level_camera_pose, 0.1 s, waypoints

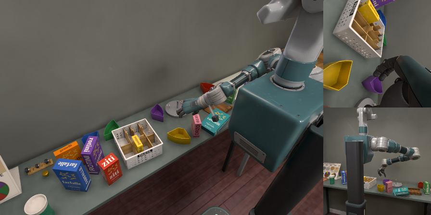R 134 726 794, -7 87 49, -99 -1 -13, 57, tips 15 11 124, 24 82 125, 7 83 125, -10 40 66, -21 39 59. Base. Camera 921, -1 65 76, 100 1 0
R533682448493587549401499487057t500500500i500500500m500500500r500500500l500500500 B500500500

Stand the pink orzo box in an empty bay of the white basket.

R544686454496587549400500491056l500500499 B500499500
